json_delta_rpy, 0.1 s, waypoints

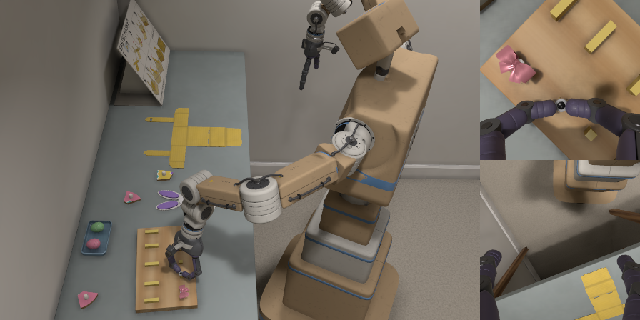R 288 -192 266, 0 0 -100, 0 100 0, 126, tips 0 -74 146, 0 74 147. L 354 603 29, 7 33 -94, 98 -19 0, 8, tips 0 14 130, 0 -11 130. Base. Camera -147 1374 1327, 29 -67 -68, -90 -43 4

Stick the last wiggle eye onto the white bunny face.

{"right": {"position": {"x": -0.4, "y": -0.5, "z": 0.1}, "rotation": {"roll": 0.1, "pitch": 0.0, "yaw": 0.0}}, "left": {"position": {"x": -0.7, "y": -0.7, "z": 4.7}, "rotation": {"roll": 0.2, "pitch": -0.1, "yaw": -0.2}, "grip": 0.00, "thumb": {"thumb_x": 0.0, "thumb_y": -4.1, "thumb_z": -1.7}, "index": {"index_x": 0.0, "index_y": 5.5, "index_z": -2.0}}}
